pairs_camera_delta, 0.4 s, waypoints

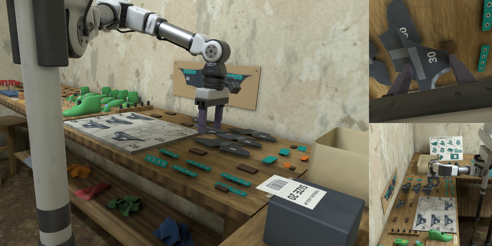R 77 15 812, -6 97 24, -65 15 -75, 69. Base. Camera 280, 6 -97 -24

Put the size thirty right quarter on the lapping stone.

position x=-89 y=-38 z=+135 rotation rx=+0.1 ry=+0.8 rz=+0.1 grip=-9 | base forward=+0 left=+0 turn_left=+0.0
